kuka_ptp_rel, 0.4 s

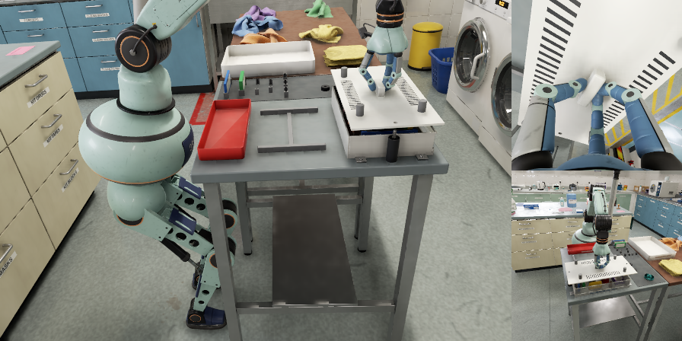R joints 12 36 65 2 69 -10, 583 -129 109, 0 0 -100, 100 -5 0, 9, tips 0 -24 146, 6 4 145, -4 4 146. Torso joints 202. Base. Camera 276 -1119 513, -3 84 -54, 100 -1 -7

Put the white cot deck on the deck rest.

PTP_REL {A1 0.67, A2 -7.40, A3 13.62, A4 0.13, A5 -6.05, A6 -0.94}
GRIP(14.8)
